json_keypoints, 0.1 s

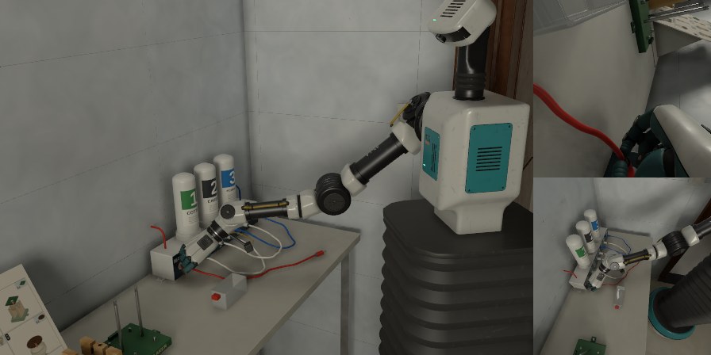R 676 -345 851, 51 -37 -77, 59 81 0, 0, tips 19 36 106, 19 56 107, 6 44 65, -10 41 58, -21 41 53. Base. Camera 561 1135 1646, -9 -94 -33, -99 11 -4
{"arm": {"points": [614.5, -300.9, 943.5, 670.3, -353.5, 850.6, 682.0, -337.3, 850.7], "thumb": [18.9, 35.9, 105.6], "index": [19.4, 55.5, 107.4], "middle": [6.4, 43.9, 64.8], "ring": [-9.7, 41.2, 58.3], "little": [-21.3, 40.6, 52.9]}, "base": [0.0, 0.0, 0.000]}

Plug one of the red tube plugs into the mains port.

{"arm": {"points": [623.2, -308.5, 949.9, 679.6, -362.3, 858.1, 691.5, -346.1, 858.1], "thumb": [17.9, 39.7, 104.4], "index": [19.6, 51.2, 105.4], "middle": [6.4, 44.3, 64.8], "ring": [-9.7, 42.5, 57.7], "little": [-21.0, 40.5, 53.1]}, "base": [-0.1, 0.1, 0.000]}
